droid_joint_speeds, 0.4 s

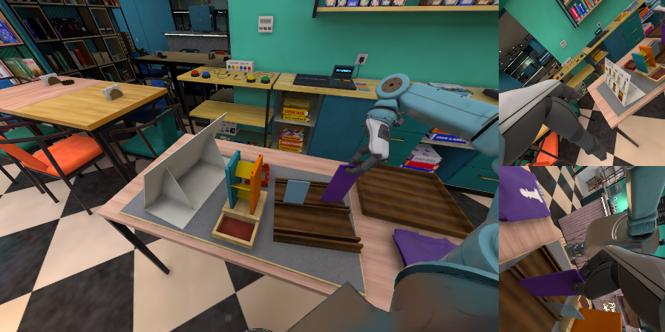R joints 93 90 -81 86 130 -112 -146, 339 -470 982, 22 34 -92, -81 58 2, 0, tips 15 38 124, 22 52 126, 4 54 125. L joints 135 36 -58 19 89 -112 -46, 540 412 1304, 4 -10 -99, -70 71 -10, 96, tips 15 12 123, 21 -106 124, 4 -106 125. Torso joints 254. Base. Head -28 42. Camera 164 -39 1315, 66 -35 -67, -47 -88 0

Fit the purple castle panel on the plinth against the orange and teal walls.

[0.01, 0.00, 0.01, 0.00, 0.00, -0.02, 0.01, 1.00, 0.000, 0.000, 0.000, 0.000, 0.000, 0.000, 0.000, 0.000, 0.000, 0.00, 0.00, 0.00, 0.00, 0.00, 0.00, 0.00, 0.00, 0.000, 0.000, 0.000, 0.000, 0.000, 0.000, 0.000, 0.000, 0.000, 0.000, 0.000, 0.000, 0.000, 0.00, 0.00]
